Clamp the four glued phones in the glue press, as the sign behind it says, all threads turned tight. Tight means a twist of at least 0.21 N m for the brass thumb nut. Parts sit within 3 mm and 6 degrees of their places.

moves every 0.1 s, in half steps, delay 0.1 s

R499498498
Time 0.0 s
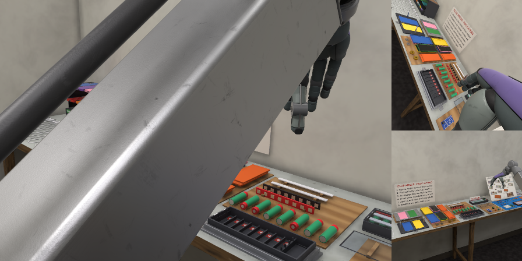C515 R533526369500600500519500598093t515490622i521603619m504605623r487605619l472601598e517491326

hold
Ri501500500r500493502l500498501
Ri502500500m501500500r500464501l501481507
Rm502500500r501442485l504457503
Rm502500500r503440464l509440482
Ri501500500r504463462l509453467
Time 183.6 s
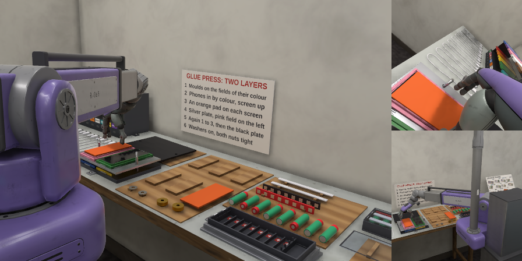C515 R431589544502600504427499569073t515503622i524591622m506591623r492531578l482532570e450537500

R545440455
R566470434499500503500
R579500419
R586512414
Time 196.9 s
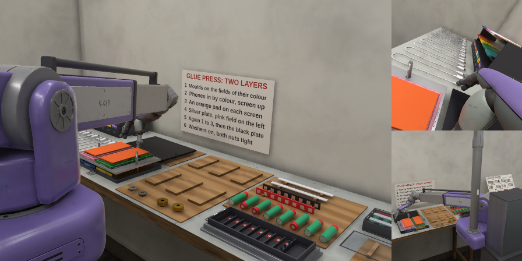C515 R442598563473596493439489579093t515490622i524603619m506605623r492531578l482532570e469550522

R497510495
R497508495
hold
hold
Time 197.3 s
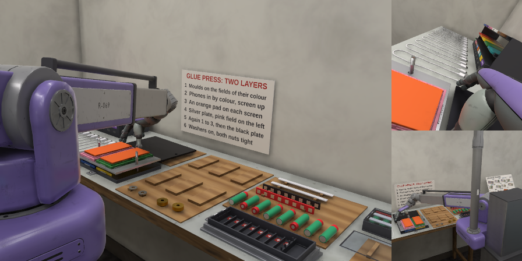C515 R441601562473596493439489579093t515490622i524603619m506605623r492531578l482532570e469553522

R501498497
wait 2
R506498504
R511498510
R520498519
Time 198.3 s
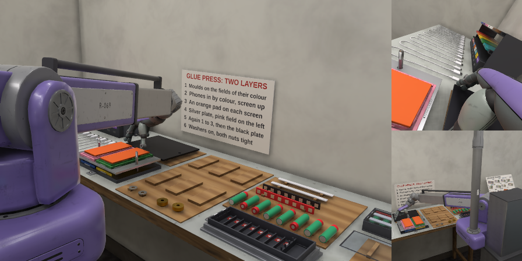C515 R445602567473596493439489579093t520489622i524603619m506605623r492531578l482532570e473553527

R510498508t493501500
Rt493502500
hold
hold
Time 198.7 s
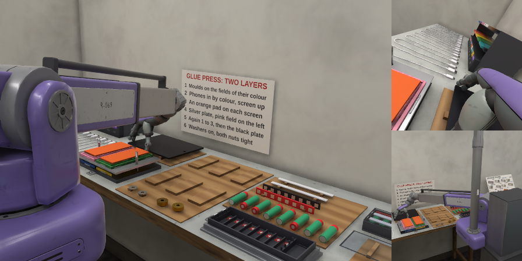C515 R448602570473596493439489579093t515489622i524603619m506605623r492531578l482532570e475553530

hold
hold
R499478494500492496500t499502500i500499500m500499500
R499460487501482488500t501505500i500496501m500495500
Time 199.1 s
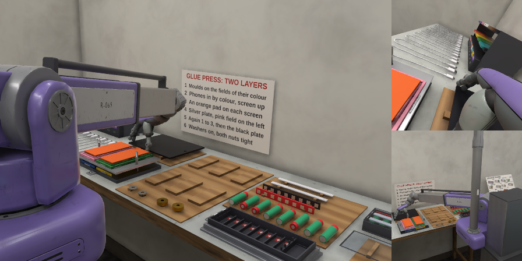C515 R448602570473596493439489579093t513490622i524603619m506605623r492531578l482532570e475553530

R500462487502474481500t502508500i500493502m500492500
R503476488503468479500t502510500i500491503m500490500
R504488489502466477500t502510500m500489500
R504490489502466477500t501511500i500494502m500489500
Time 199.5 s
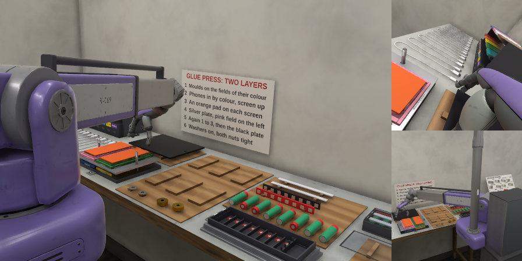C515 R449596568485598491427495568083t514498622i524596621m506597623r492531578l482532570e473545532

R506492489500466476500t501511500i500493501m500489500
R508492488500466476500t500509500i500491501m500489500
R507494490502466477500t500507500i500489500m500495500
R507494490502466477500t500505500i500496500m500495500
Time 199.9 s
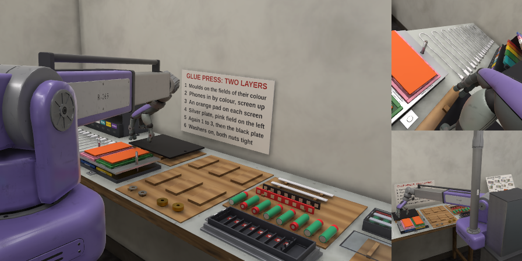C515 R451595566504599490413508549059t515511622i524587623m506583623r492531578l482532570e470541536

R507494490503466479500t500504500i500497500
R507494490504464480500t500499500i500496500
R505496491504464480500t500499500
R505498491503464483500i500501500m500499500
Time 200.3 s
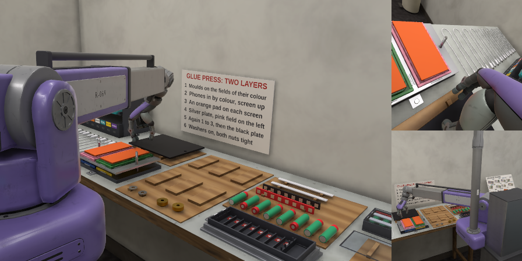C515 R453594565521598496406521527048t515516622i524580623m506578623r492531578l482532570e465537538

R505498491503462483500t500504499i499499500m500497499r500500498l500500499
R505496491505462482500t500501500i500499500m500499500r500500499l500500501
R505496491505462482500i499500500l500500501
R507498490503464483500t500505500i500498500m500498500r500499499l501500500
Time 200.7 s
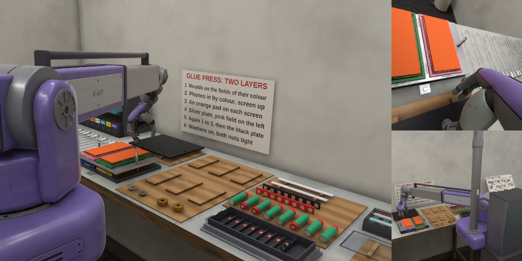C515 R454594564533594506405532502045t515517622i524578623m506576623r492531578l482532570e460536539

R507498492503464483500t500501500i500499500m500501500r499500500l500500501
R507498492505462482500
R507498492505462482500l500500501
R507498490503464483500
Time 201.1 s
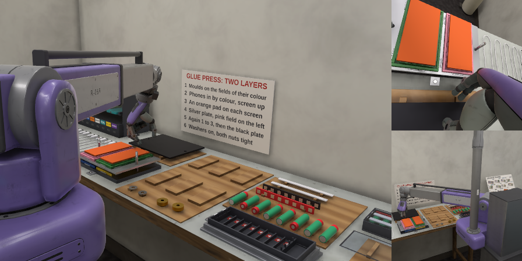C515 R456594563540590518412544479044t515518622i524577623m506577623r491531578l481532571e456535538

R507500490503464483500r501500500
R507500490505462482500
R507498492505462482500
R509498491505464482500
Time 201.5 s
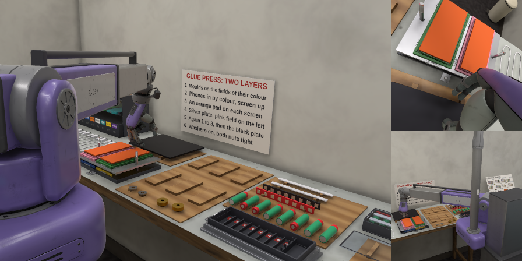C515 R457594562544584532426554460045t515518622i524577623m506578623r491532579l481532571e451535535

R509502491504464485500
R507506492502468486500
R505504496502480490500
R501502497502492495500
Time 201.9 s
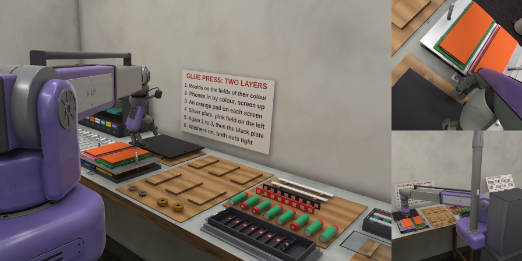C515 R459595561544578545445563445045t515518622i524577623m506578623r492532579l482532571e448536532

hold
R500498496500500500500
hold
R502508499
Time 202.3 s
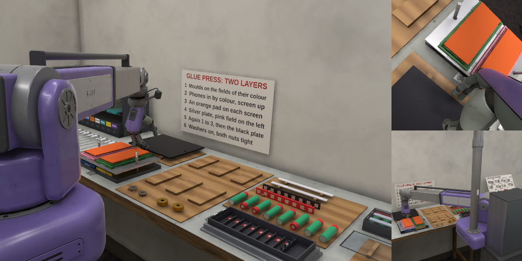C515 R459595561544577547448564443045t515518622i524577623m506578623r492532579l482532571e447537531

R501526502
R501530502
R501516502
R507502506504500498500
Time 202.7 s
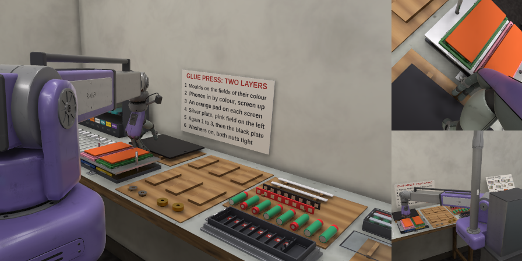C515 R460600562544577547448564443044t515518622i524577623m506576623r492532579l482532571e447541531

R516498515511500490500
R524496524516500486500
R532498531517500485500i500499500
R533498533516500486500
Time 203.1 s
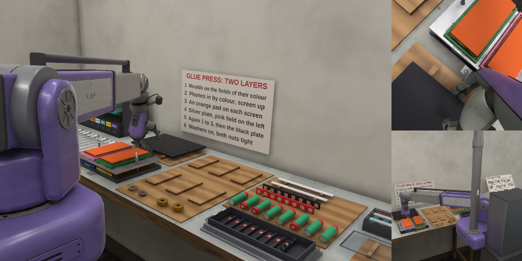C515 R463600566548570552452571448046t515518622i524579623m506579623r492532579l482532571e447542531

R532498531516500486500i500498500
R529494529516500486500
R524486522514500487500
R517478518512500488500m500498500
